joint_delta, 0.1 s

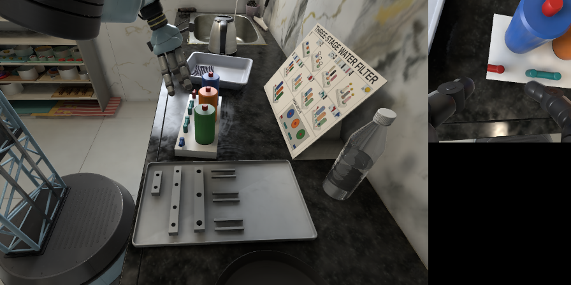R joints 38 102 68 125 44 -88 9, 606 148 113, 40 -12 -91, -10 -99 8, 63, tips 0 -44 176, 30 124 157, 0 42 178, -30 123 159. Torso joints 765. Base. Camera 618 -618 516, 9 72 -69, 99 -10 3

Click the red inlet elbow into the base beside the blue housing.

R531459492537537577370512t500493500i500501499m500506500r500502498
